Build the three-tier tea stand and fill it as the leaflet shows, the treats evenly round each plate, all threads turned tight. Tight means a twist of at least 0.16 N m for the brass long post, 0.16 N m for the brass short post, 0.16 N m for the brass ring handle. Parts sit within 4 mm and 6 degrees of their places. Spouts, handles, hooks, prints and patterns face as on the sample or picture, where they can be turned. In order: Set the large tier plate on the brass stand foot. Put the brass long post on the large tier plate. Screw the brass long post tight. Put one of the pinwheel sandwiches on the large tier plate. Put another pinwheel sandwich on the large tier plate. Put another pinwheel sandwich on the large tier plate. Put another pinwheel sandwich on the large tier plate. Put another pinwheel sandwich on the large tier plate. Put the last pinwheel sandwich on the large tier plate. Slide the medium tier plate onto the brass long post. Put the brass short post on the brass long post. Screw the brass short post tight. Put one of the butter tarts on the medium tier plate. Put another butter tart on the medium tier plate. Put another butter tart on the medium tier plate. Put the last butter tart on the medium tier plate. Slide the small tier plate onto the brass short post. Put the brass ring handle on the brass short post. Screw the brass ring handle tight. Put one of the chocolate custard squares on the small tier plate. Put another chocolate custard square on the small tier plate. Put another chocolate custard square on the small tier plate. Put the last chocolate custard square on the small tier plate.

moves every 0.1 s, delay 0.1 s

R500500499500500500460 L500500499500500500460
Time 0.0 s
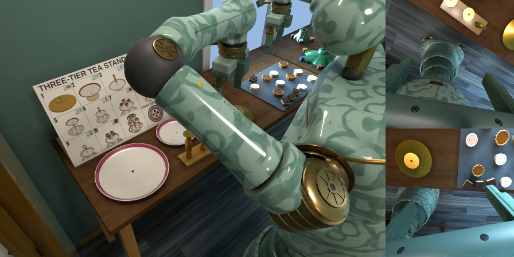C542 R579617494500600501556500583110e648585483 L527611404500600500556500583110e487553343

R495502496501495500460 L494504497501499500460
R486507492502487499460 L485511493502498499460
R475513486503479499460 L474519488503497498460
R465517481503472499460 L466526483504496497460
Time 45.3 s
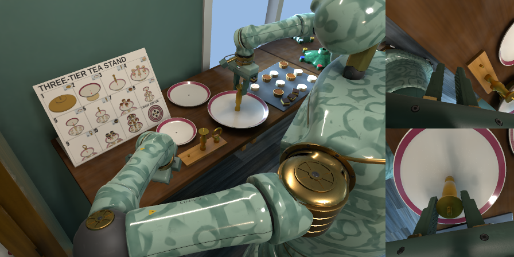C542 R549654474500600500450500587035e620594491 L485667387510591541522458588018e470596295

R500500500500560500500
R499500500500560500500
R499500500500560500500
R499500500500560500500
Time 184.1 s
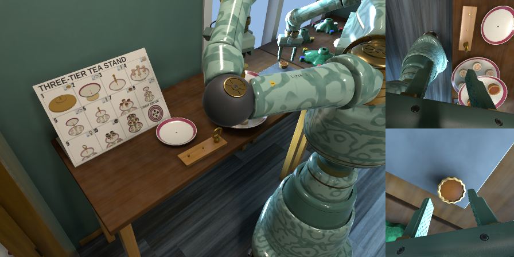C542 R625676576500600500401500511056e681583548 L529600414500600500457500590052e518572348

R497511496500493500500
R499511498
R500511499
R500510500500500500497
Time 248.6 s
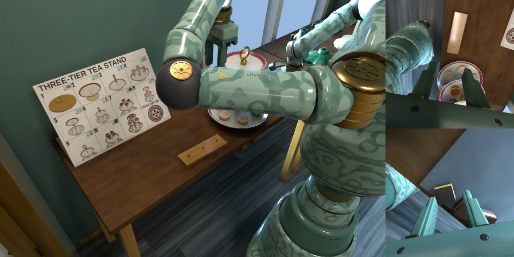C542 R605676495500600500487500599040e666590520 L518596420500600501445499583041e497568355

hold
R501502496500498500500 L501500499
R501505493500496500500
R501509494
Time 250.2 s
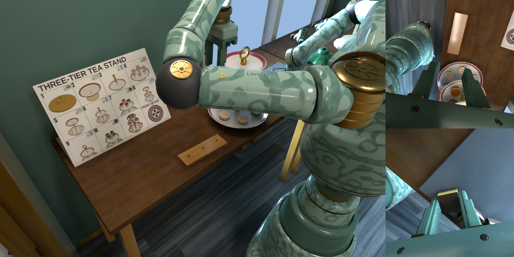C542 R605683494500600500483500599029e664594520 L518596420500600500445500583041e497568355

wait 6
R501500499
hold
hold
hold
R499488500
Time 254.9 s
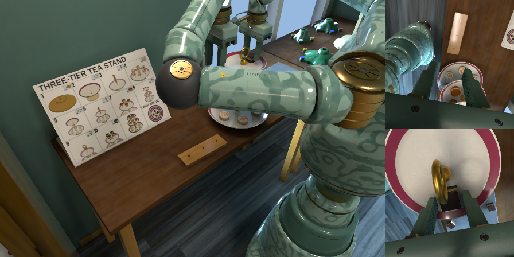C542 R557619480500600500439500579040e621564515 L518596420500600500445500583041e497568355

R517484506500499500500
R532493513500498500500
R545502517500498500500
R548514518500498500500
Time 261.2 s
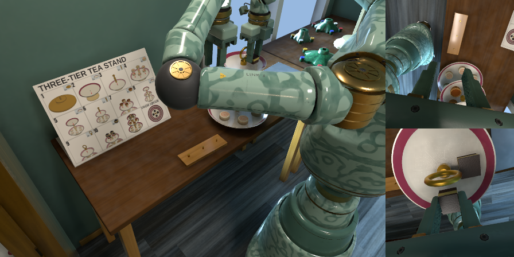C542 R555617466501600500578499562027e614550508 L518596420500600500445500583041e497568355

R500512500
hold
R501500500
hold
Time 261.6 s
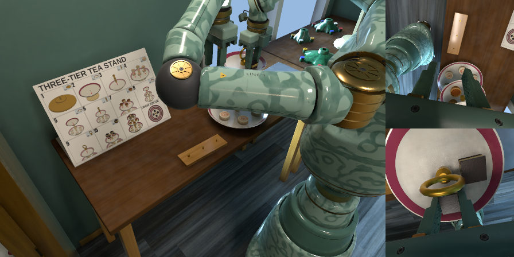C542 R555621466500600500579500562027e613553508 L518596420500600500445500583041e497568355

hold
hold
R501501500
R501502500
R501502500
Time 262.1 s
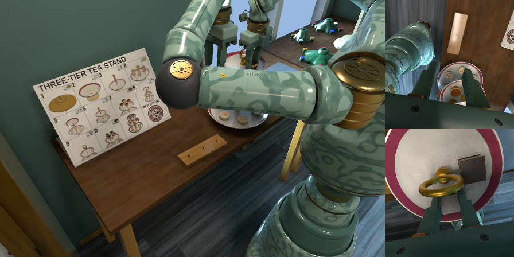C542 R555622466500600500579500562027e613553508 L518596420500600500445500583041e497568355

R501501500500501500513
hold
R500500499500500500500
hold
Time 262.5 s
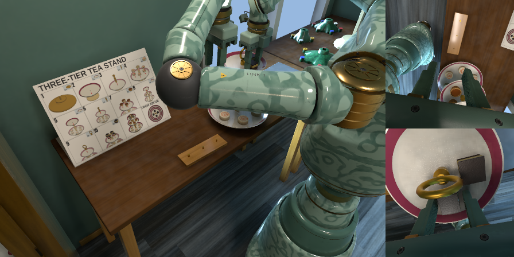C542 R556622467500600500579500561040e613554508 L518596420500600500445500583041e497568355

R500497500
R501488500
R502479501
R506479505
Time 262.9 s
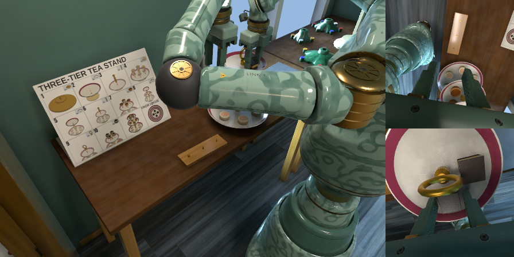C542 R555620466500600500579500561040e613552508 L518596420500600500445500583041e497568355

R511484511
R522491522500499500500
R531497533
R537500538500499500500
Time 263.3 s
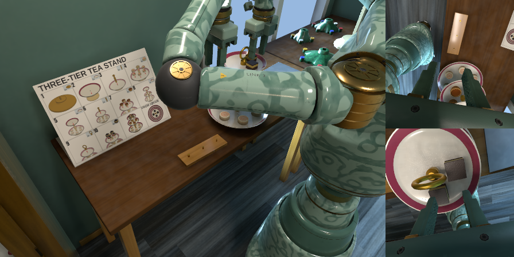C542 R561614472500600500579500562040e621548511 L518596420500600500445500583041e497568355

R539500539500498500500
R538500539500498499500
R537501539
R536505540500498499500
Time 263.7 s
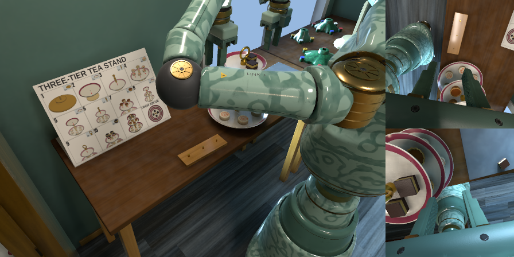C542 R577613488499600500577501564040e642551519 L518596420500600500445500583041e497568355

R532511541
R520522540
R508533538501498499500
R497540533
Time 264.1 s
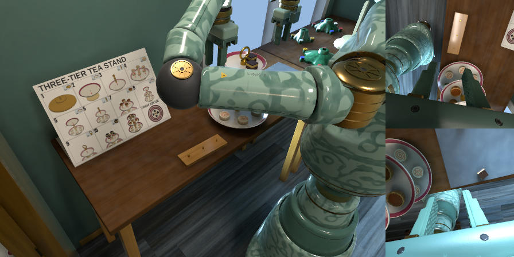C542 R590619505500600499576501565040e660559521 L518596420500600500445500583041e497568355

R491544529501498500500
R489545528
R489545528
R488545528501499501500
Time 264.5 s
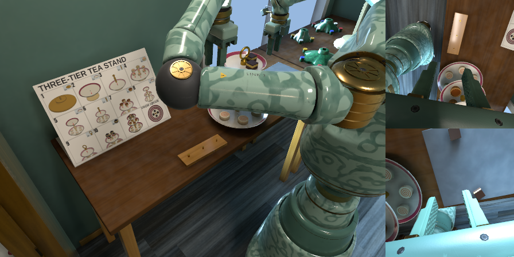C542 R587637519501600499574500567040e658569523 L518596420500600500445500583041e497568355

R488545527501498501500
R488545527501498500500
R488545527
R488542526500499501500
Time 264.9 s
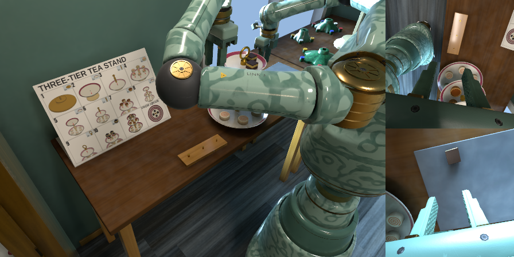C542 R582656531501600500573500569040e650579523 L518596420500600500445500583041e497568355

R490539523501498501500
R493532515
R496524507
R498513503
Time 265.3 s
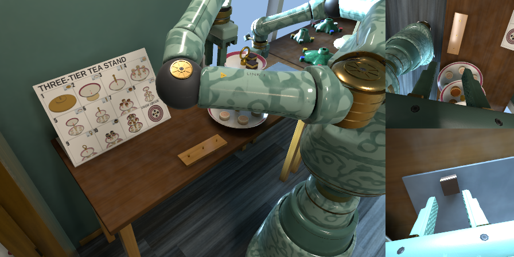C542 R578673541501600500571500570040e641589520 L518596420500600500445500583041e497568355

hold
hold
R500500499
R500501500
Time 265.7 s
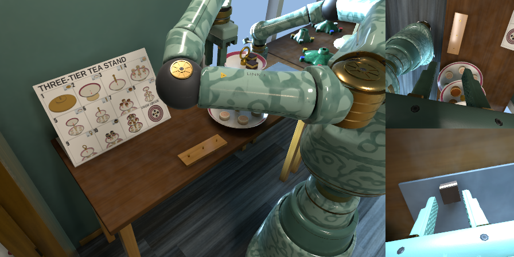C542 R578676541500600500571500570040e640591520 L518596420500600500445500583041e497568355

R500506501500499500500
R500512501500497500500
R501515500
R500514500500499500497
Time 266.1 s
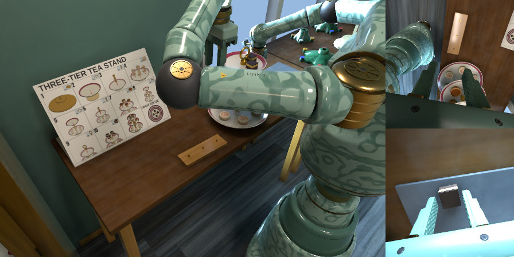C542 R578680542501600500570499572040e639593519 L518596420500600500445500583041e497568355

R500509500500500501496
hold
R500500500500500500497
hold
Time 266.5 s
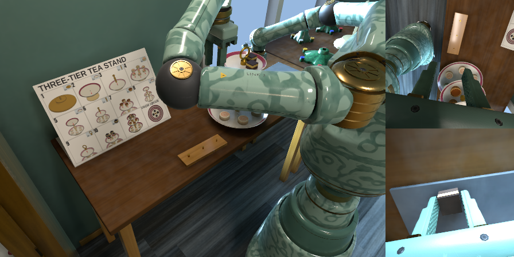C542 R578683542500600500569500572033e638595518 L518596420500600500445500583041e497568355

R500500500500500500497
hold
R501499499500500500497
hold
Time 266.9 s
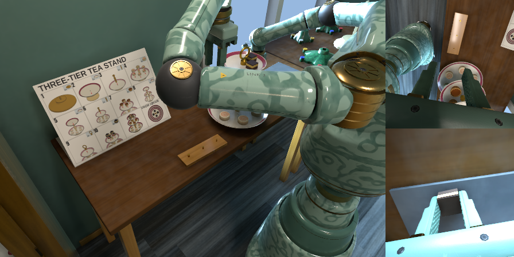C542 R578684542500600500569500572030e638596518 L518596420500600500445500583041e497568355

R500499500
hold
hold
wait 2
R500487498
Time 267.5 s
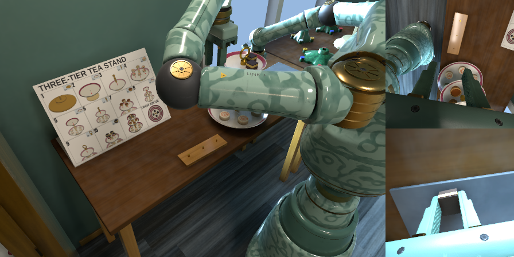C542 R578683542500600500569500572028e638595518 L518596420500600500445500583041e497568355

R498473496
R494463489500501500500
R490460481500502500500
R487456476500502500500
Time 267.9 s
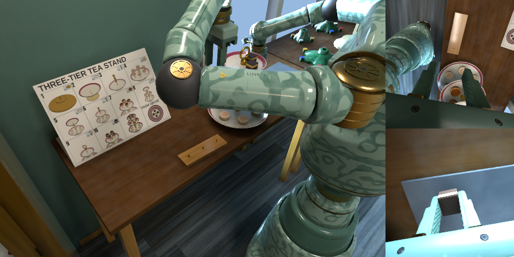C542 R576674539500600500570500572028e640590520 L518596420500600500445500583041e497568355

R485454472500502500500e496473503
R484453471499502500500e493471502
R484453471499502499500
R484453471499502499500
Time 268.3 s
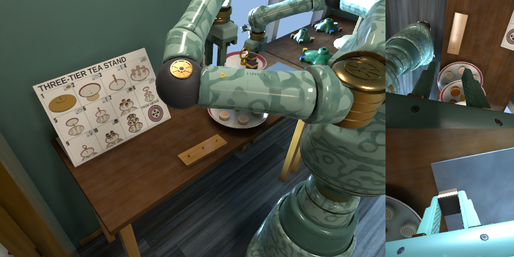C542 R570654528499600500572500569028e640579521 L518596420500600500445500583041e497568355

R484453471500503500500
R484453471
R484453471499502500500
R484454471499502499500
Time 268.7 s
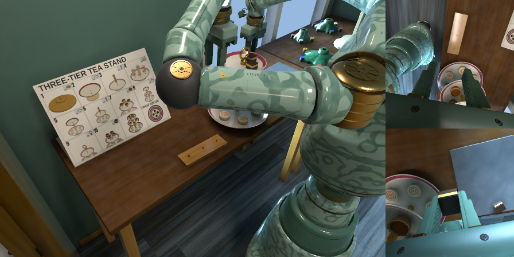C542 R563634516500600501574500567028e635568520 L518596420500600500445500583041e497568355

R483456469500502499500
R480464463500503500500
R477472457
R475484454499502500500
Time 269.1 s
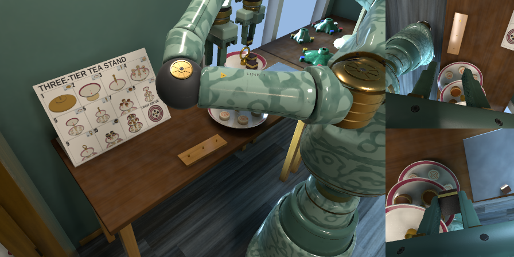C542 R555616502500600500577500564028e626556516 L518596420500600500445500583041e497568355

R475495454500502500500
R481508464500502500500
R488516477
R495522490
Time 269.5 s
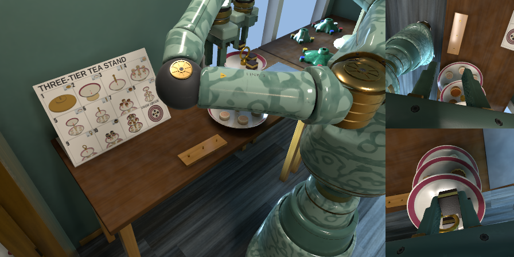C542 R545613484501600501579499562028e613552508 L518596420500600500445500583041e497568355

R499522498
R501514500
hold
hold
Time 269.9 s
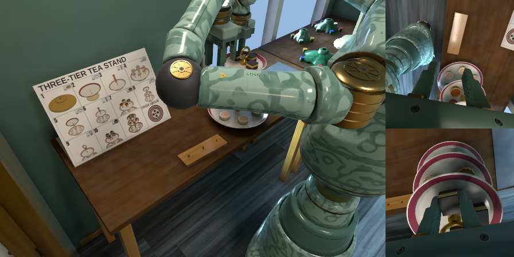C542 R544622482501600500579500562028e610556507 L518596420500600500445500583041e497568355

hold
R500501500
R500502500
hold
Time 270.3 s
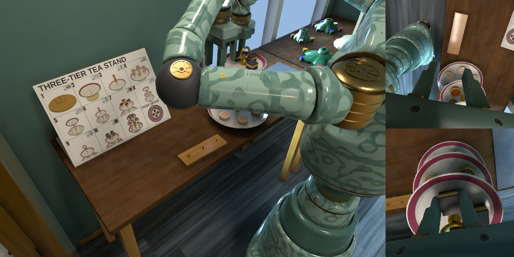C542 R543622482500600500579500562028e610556507 L518596420500600500445500583041e497568355

R500500500500501500512
R500500500
hold
hold
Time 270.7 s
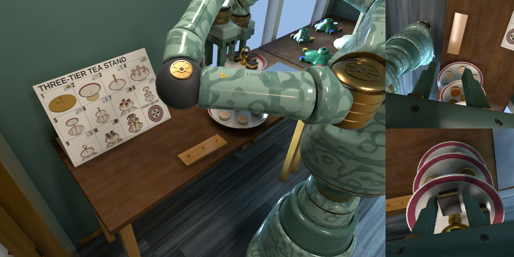C542 R543622482500600500579500561040e610557507 L518596420500600500445500583041e497568355

R501498499
R501488499
R501479501
R506479504500499500500
R513484509500497500500
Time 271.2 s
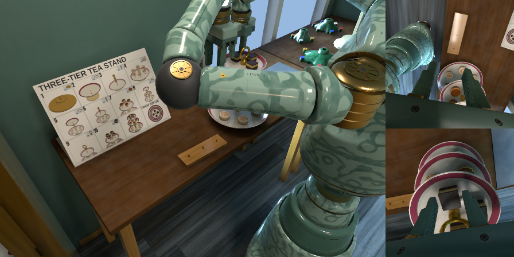C542 R543618482500600500579500561040e611554507 L518596420500600500445500583041e497568355

R526491517500496500500
R537497525500495500500
R543500528500493500500
R544500529500493499500
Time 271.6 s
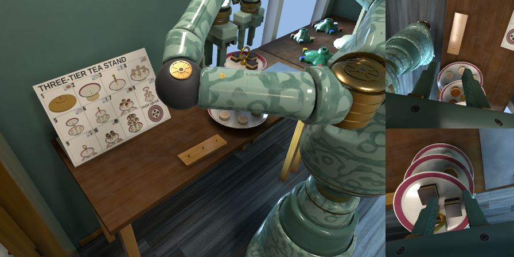C542 R554614489500600500576500565040e622552513 L518596420500600500445500583041e497568355

R544499529500493499500
R545500529500493499500
R545505528500493499500
R545511526500493499500
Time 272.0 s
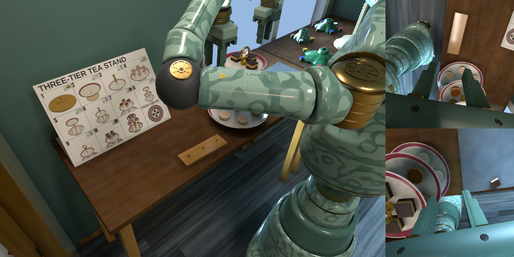C542 R573614501500600500568500573040e643555520 L518596420500600500445500583041e497568355

R542521520500492499500
R539531514500492500500
R534539507500492500500
R530543503500493499500
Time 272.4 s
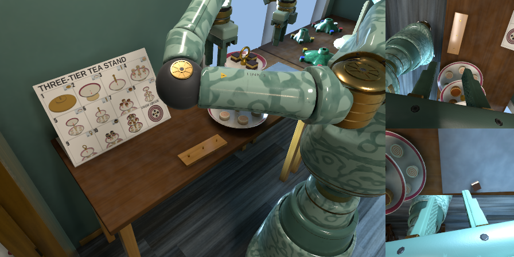C542 R591622510500600500560500580040e662563522 L518596420500600500445500583041e497568355

R528545501500493499500
R527545501500493500500
R528544501500494500500
R528544501500494500500
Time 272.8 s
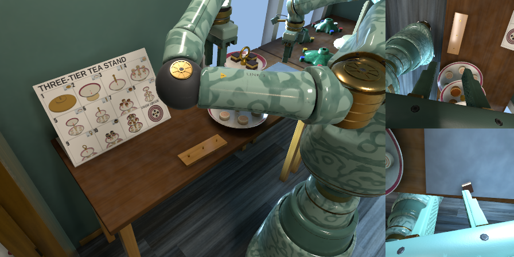C542 R603642511500600500550500586040e673573521 L518596420500600500445500583041e497568355

R527544501500493500500
R527544501500493500500
R526542501501494500500
R523537501501495501500
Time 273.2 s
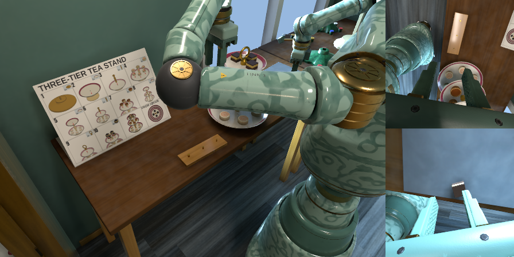C542 R615661511501600499542500591040e682580518 L518596420500600500445500583041e497568355

R516530500500496500500
R508522500500498500500
R502512500
hold
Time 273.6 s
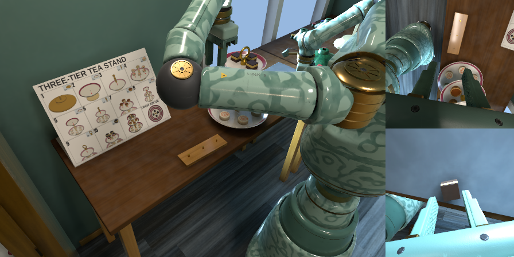C542 R622675511500600500536500593040e684583517 L518596420500600500445500583041e497568355

hold
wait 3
R499499500
hold
hold
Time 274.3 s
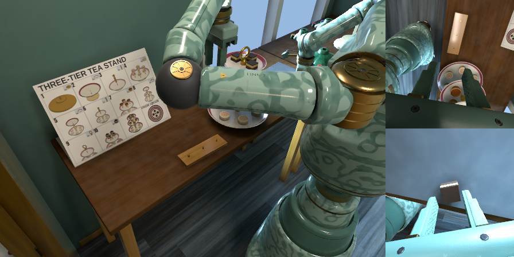C542 R621676511500600500536500593040e683584517 L518596420500600500445500583041e497568355

hold
R500506501500502500500
R500513502500503500500
R501516501500502500500
R501515500500501500497
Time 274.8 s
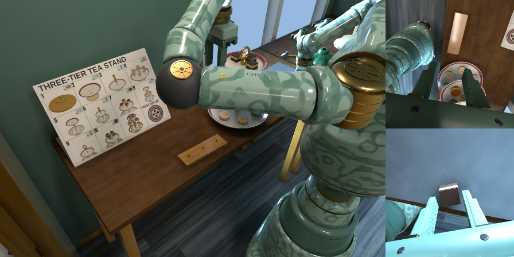C542 R621679512500600500538500592040e682585517 L518596420500600500445500583041e497568355

R500509499500501500496
R500503499
R500500500500500500497
hold
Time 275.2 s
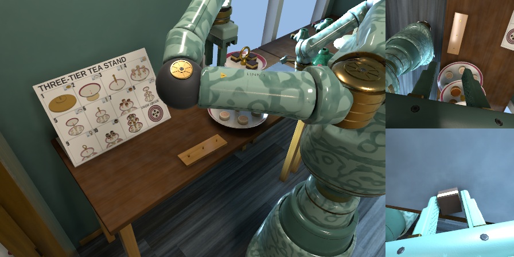C542 R621683512500600500540500592036e680587517 L518596420500600500445500583041e497568355

R500500500500500500497
hold
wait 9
R501500499
hold
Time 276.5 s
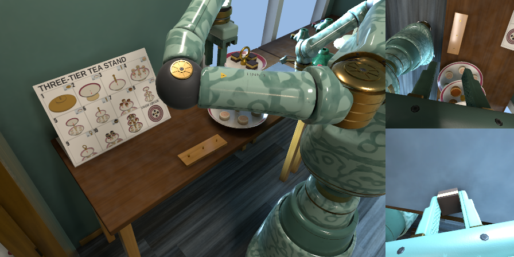C542 R621683512500600500540500592030e680587517 L518596420500600500445500583041e497568355

hold
hold
R499487499500499500497e502493500
R496474497500498500509e505488500
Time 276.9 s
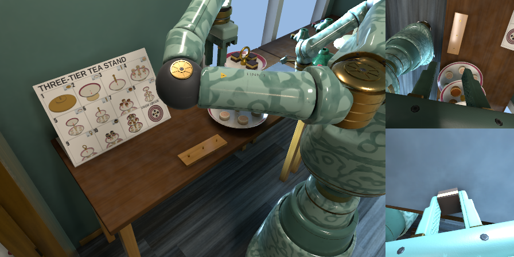C542 R621683512501600500540500592030e680587517 L518596420500600500445500583041e497568355

R489466493500496500500e501489501
R481463489500493500497e495491503
R474459486500490500500e486489506
R470457483500488500500e478490507
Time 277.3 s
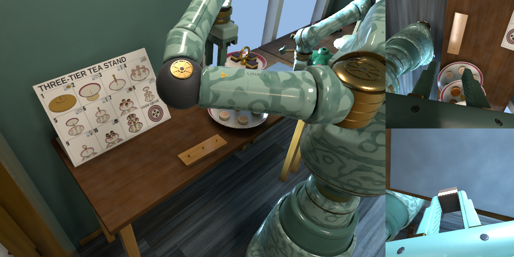C542 R615668508500600500532500595028e681582518 L518596420500600500445500583041e497568355

R470457482500488500500e476489507
R470457483500489500500e472486507
R470457483499489500500e468483506
R470457483499488500500
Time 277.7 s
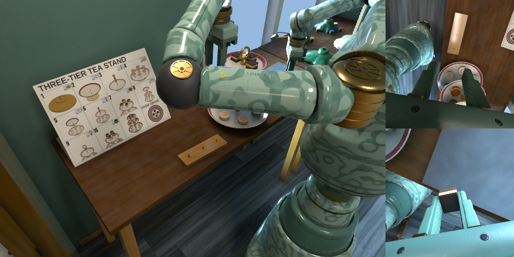C542 R602649501500600501515499599026e671577521 L518596420500600500445500583041e497568355

R470456482500488500500
R470456482500488500500
R470457483500488500500
R470457483500488500500
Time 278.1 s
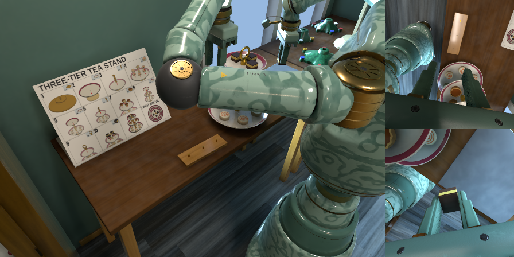C542 R589630494500600500497500600027e657567523 L518596420500600500445500583041e497568355

R470457483500489500500
R469457483499489500500
R468460481499488500500
R465464479500488500500
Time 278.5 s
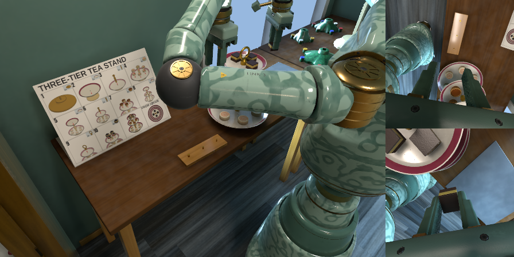C542 R576611487500600500479500598027e642556520 L518596420500600500445500583041e497568355

R460473477500488500500
R456481475500487501500
R454491473500487501500
R454499473500488501500
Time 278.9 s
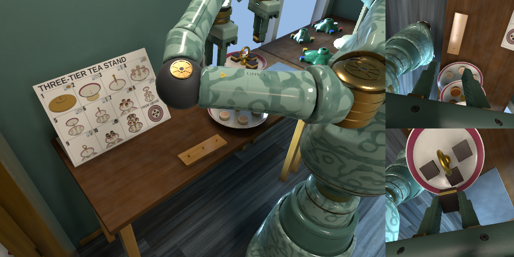C542 R558601476500600500461500592026e624548512 L518596420500600500445500583041e497568355

R457511476500488501500
R465523480500487501500
R480536488500488501500
R493542496500491501500
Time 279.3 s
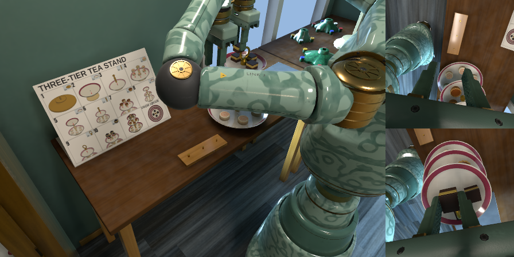C542 R541607467501600500444501583026e606553502 L518596420500600500445500583041e497568355

R500538501500495501500
R502528501500498501500
R501515500
hold
